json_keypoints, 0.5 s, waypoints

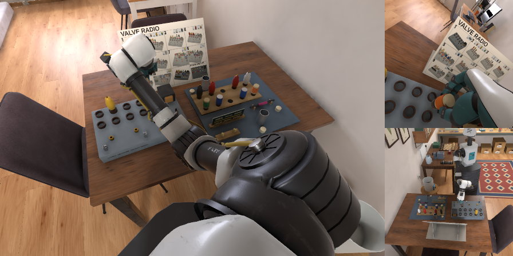R 570 -386 203, -1 0 -100, 79 -61 -1, 22, tips 15 26 124, 24 63 125, 6 63 126, -10 43 56, -22 42 51. Base. Head -49 53. Camera 56 -60 698, 37 -46 -81, -75 -66 2
{"arm": {"points": [570.7, -385.8, 323.4, 553.1, -372.8, 203.5, 586.5, -398.8, 203.3], "thumb": [15.3, 26.0, 124.3], "index": [24.4, 63.4, 125.0], "middle": [6.2, 63.3, 125.8], "ring": [-10.4, 43.0, 55.7], "little": [-21.9, 41.6, 51.2]}, "base": [0.0, 0.0, 0.000], "head": [-0.852, 0.918]}

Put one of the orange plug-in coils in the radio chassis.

{"arm": {"points": [679.6, -234.3, 333.8, 666.7, -231.5, 213.7, 693.8, -236.5, 213.8], "thumb": [16.3, 45.5, 118.4], "index": [22.7, 55.2, 122.3], "middle": [5.7, 53.5, 121.9], "ring": [-10.6, 43.3, 55.5], "little": [-21.5, 41.5, 51.2]}, "base": [-0.1, -0.1, 0.000], "head": [-0.853, 0.916]}
